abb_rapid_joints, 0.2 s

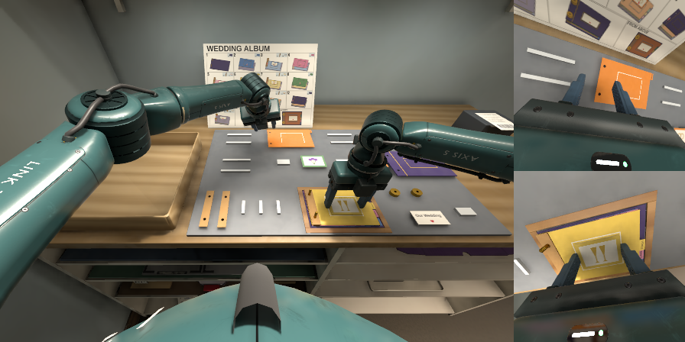R joints 84 54 -91 113 -95 86 59, 418 -220 33, 0 0 -100, 1 -100 0, 74. L joints 92 -1 -103 45 -101 51 57, 703 -25 79, 57 -16 -81, 0 -98 19, 50. Torso joints 346. Base. Head 0 44. Camera 112 0 438, 72 0 -69, 0 -100 0
T_ROB_R: MoveAbsJ [84.3,53.8,-90.7,112.9,-95.1,86.3,58.9], vmax, fine, tool0;
T_ROB_R: g_MoveTo 73.9;
T_ROB_L: MoveAbsJ [91.7,-1.2,-103.5,44.6,-101.1,51.3,57.3], vmax, fine, tool0;
T_ROB_L: g_MoveTo 50.0;
Set_torso [345.9];
Set_base [0.0,0.0,0.0];
Set_head [0.1,43.9];

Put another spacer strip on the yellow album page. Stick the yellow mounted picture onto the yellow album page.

T_ROB_R: MoveAbsJ [84.2,53.8,-90.7,112.9,-95.2,86.3,58.9], vmax, fine, tool0;
T_ROB_R: g_MoveTo 88.9;
Set_base [0.0,-0.2,0.0];
Set_head [-0.1,43.9];
